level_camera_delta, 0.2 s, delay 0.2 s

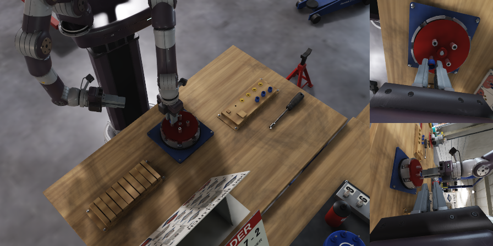R -264 1134 883, 98 19 -1, 19 -98 -2, 12. L -78 1205 857, 1 100 0, 70 0 -71, 18. Base. Camera 2173, -2 82 57, 100 2 0

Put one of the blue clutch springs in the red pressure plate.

R500500500500500500500 L500504499500500500483 B500500500
